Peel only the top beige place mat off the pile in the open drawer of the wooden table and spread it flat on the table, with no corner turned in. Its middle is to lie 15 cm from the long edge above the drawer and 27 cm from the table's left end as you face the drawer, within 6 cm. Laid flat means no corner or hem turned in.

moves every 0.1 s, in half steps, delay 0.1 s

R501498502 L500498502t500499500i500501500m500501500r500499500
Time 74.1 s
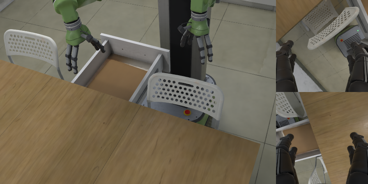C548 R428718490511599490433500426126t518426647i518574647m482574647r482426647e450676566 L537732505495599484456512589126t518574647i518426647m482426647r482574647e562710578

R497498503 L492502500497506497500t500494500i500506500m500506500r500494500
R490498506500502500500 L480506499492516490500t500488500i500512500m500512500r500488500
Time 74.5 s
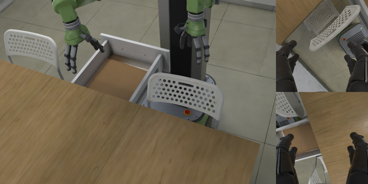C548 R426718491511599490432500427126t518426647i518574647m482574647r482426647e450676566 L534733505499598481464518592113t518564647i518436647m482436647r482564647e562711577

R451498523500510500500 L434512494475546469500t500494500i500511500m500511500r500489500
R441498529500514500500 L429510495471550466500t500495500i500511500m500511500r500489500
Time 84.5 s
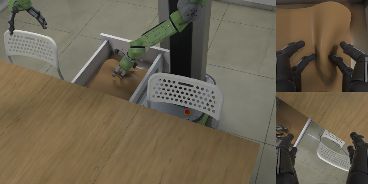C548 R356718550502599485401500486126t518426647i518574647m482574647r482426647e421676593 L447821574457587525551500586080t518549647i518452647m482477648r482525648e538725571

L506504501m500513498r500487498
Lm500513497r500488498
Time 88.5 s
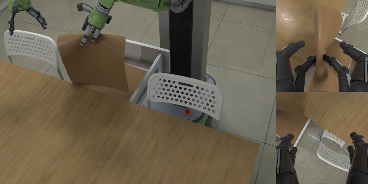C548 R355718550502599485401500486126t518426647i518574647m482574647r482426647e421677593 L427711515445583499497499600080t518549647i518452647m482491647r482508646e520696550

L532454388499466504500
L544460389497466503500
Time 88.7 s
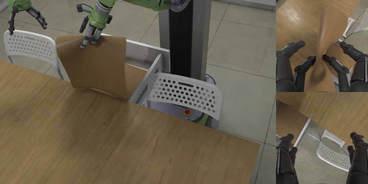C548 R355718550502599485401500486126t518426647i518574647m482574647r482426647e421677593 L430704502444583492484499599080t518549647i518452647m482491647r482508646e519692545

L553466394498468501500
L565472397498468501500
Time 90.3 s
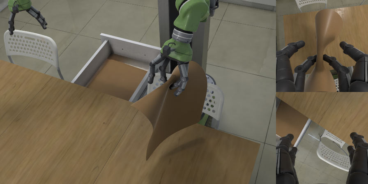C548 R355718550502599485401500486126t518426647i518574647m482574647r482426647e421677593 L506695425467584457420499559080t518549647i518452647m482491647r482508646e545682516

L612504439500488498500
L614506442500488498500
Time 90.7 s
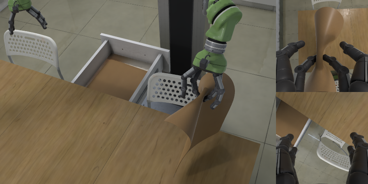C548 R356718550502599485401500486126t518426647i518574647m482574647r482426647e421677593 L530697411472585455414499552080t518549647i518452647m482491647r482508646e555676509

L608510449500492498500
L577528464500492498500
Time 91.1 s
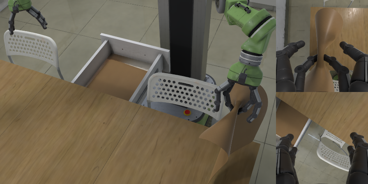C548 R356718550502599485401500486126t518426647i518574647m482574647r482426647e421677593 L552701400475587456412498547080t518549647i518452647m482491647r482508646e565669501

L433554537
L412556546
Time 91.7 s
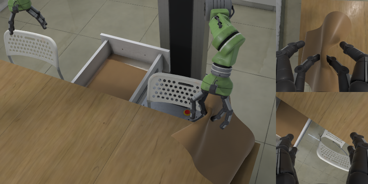C548 R355718550502599485401500486126t518426647i518574647m482574647r482426647e421677593 L533720410477587456411500545080t518549647i518452647m482491647r482508646e555686512

L424562541
L424564541
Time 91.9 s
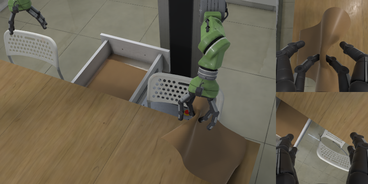C548 R356718550502599485401500486126t518426647i518574647m482574647r482426647e421677593 L524727415477587455411500545080t518549647i518452647m482491647r482508646e551691516

L426564539
L429568538
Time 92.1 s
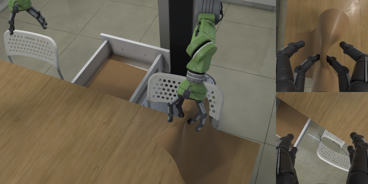C548 R356718550502599485401500486126t518426647i518574647m482574647r482426647e421677593 L515734419477587456411500545080t518549647i518452647m482491647r482508646e548695520

L431570538
L433570539
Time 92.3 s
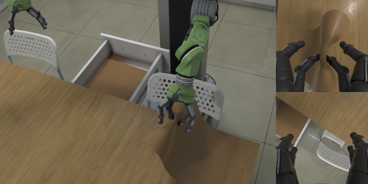C548 R356718550502599485401500486126t518426647i518574647m482574647r482426647e421677593 L507741423477587456411500545080t518549647i518452647m482491647r482508646e545698524

L435570537
L436570533
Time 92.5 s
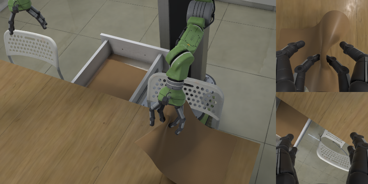C548 R356718550502599485401500486126t518426647i518574647m482574647r482426647e421677593 L497751428477587456411500545080t518549647i518452647m482491647r482509646e541703528

L440572532
L454570526
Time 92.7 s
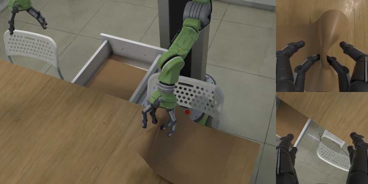C548 R356718550502599485401500486126t518426647i518574647m482574647r482426647e421677593 L490759431477587456411500545080t518549647i518452647m482491647r482509646e538704529

L470568519
L485564511
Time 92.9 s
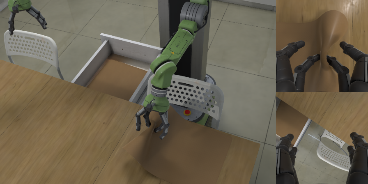C548 R355718550502599485401500486126t518426647i518574647m482574647r482426647e421677593 L486765433477587456411500545080t518549647i518452647m482491647r482509646e537705529

L497558505
L503550503
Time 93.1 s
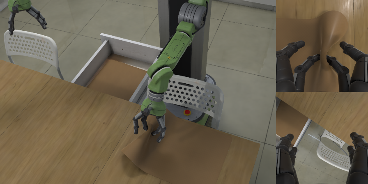C548 R355718550502599485401500486126t518426647i518574647m482574647r482426647e421677593 L484773435477587456411500545080t518549647i518452647m482491647r482509646e536706529

L504540501
L504524501
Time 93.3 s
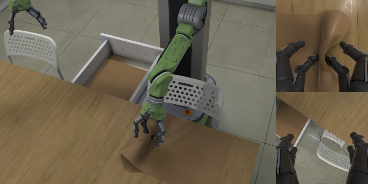C548 R355718550502599485401500486126t518426647i518574647m482574647r482426647e421677593 L484779435477587456411500545080t518549647i518452647m482491647r482508646e535706528

hold
hold
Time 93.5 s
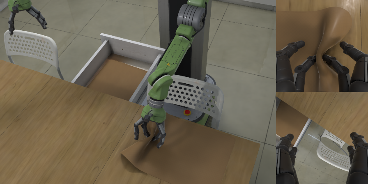C548 R356718550502599485401500486126t518426647i518574647m482574647r482426647e421677593 L484782435477587456411500545080t518549647i518452647m482491646r482508646e535706528

hold
Lt500492500i500507500m500462499r500538500
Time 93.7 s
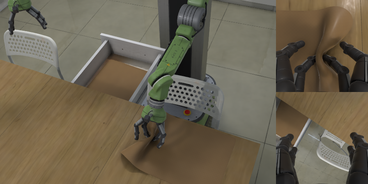C548 R355718550502599485401500486126t518426647i518574647m482574647r482426647e421677593 L484782435477587456411500545080t518549647i518452647m482491646r482508646e535706528

Lt500498499i500501500m500450496r500551497
Lt500505500i500494500m500444492r500557493
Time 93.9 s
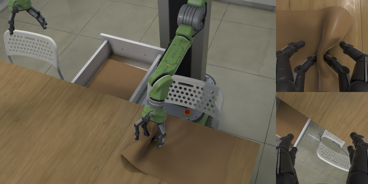C548 R355718550502599485401500486126t518426647i518574647m482574647r482426647e421677593 L484782435477587456411500545077t518546647i518454647m482485647r482515647e535706528

Lt500514500i500487500m500470496r500530496
Lt500516500i500484500m500488501r500511501
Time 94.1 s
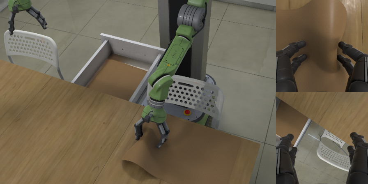C548 R355718550502599485401500486126t518426647i518574647m482574647r482426647e421677593 L484782435477587456411500545078t518547647i518453647m482446644r482554645e535706528

Lm500500504r500499504
Lm500503503r500496503
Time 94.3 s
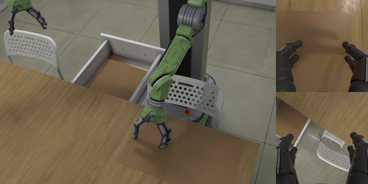C548 R355718550502599485401500486126t518426647i518574647m482574647r482426647e421677593 L484782435477587456411500545103t518560647i518441647m482433644r482567644e535706528

Lm500503502
Lm500502501
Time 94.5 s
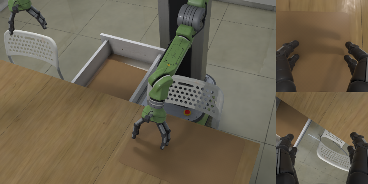C548 R355718550502599485401500486126t518426647i518574647m482574647r482426647e421677593 L484782435477587456411500545108t518562647i518438647m482435646r482565646e535706528

hold
hold
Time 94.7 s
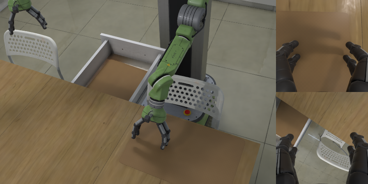C548 R355718550502599485401500486126t518426647i518574647m482574647r482426647e421677593 L484782435477587456411500545109t518563647i518438647m482437646r482563646e535706528

hold
L501488502
L501470502
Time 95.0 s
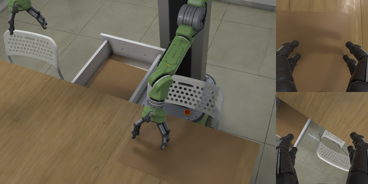C548 R355718550502599485401500486126t518426647i518574647m482574647r482426647e421677593 L484781435477587456411500545109t518563647i518438647m482437647r482563646e535706528

L501450502
L502432507
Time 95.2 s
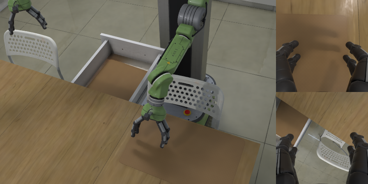C548 R355718550502599485401500486126t518426647i518574647m482574647r482426647e421677593 L484776435477586455411500545109t518563647i518438647m482437647r482563646e536706529

L502420515
L503416528
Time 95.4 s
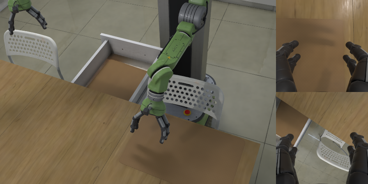C548 R355718550502599485401500486126t518426647i518574647m482574647r482426647e421677593 L484770436477586455411500545109t518563647i518438647m482437647r482563646e536706530

L503418538
L501420544
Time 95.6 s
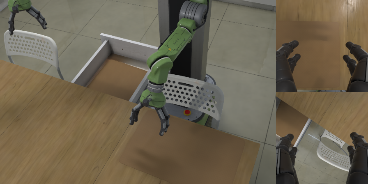C548 R355718550502599485401500486126t518426647i518574647m482574647r482426647e421677593 L484760439477586455411500545109t518563647i518438647m482437647r482563646e537706533

L501424546
L501426544
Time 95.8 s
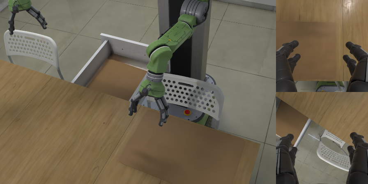C548 R355718550502599485401500486126t518426647i518574647m482574647r482426647e421677593 L484750445477586455411500545109t518563647i518438647m482437647r482563646e539706539

L501438537
L501454527
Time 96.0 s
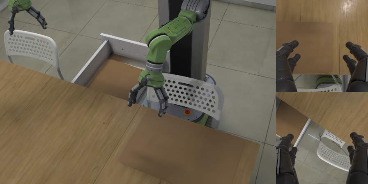C548 R355718550502599485401500486126t518426647i518574647m482574647r482426647e421677593 L484743449477586455411500545109t518563647i518438647m482437647r482563646e540705541

L502472517
L502488509
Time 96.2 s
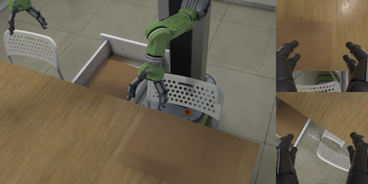C548 R355718550502599485401500486126t518426647i518574647m482574647r482426647e421677593 L484740451477586455411500545109t518563647i518438647m482437647r482563646e540705542

hold
hold
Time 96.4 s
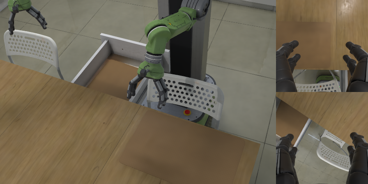C548 R355718550502599485401500486126t518426647i518574647m482574647r482426647e421677593 L484739452477586455411500545109t518563647i518438647m482437647r482563646e540704542

hold
hold
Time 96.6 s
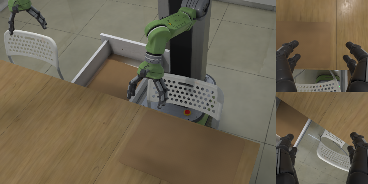C548 R355718550502599485401500486126t518426647i518574647m482574647r482426647e421677593 L484739452477587455411500545109t518563647i518438647m482437647r482563646e540704542

hold
hold
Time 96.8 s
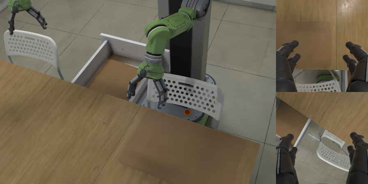C548 R355718550502599485401500486126t518426647i518574647m482574647r482426647e421677593 L484739452477587456411500545109t518563647i518438647m482437647r482563646e540704542

hold
hold
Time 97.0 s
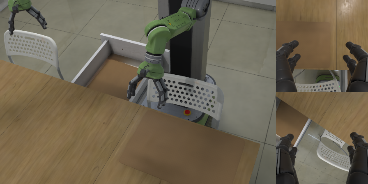C548 R355718550502599485401500486126t518426647i518574647m482574647r482426647e421677593 L484739452477587456411500545109t518563647i518438647m482437647r482563646e540704542

hold
hold
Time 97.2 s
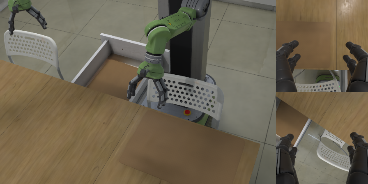C548 R355718550502599485401500486126t518426647i518574647m482574647r482426647e421677593 L484739452477587456411500545109t518563647i518438647m482437647r482563646e540704542

done
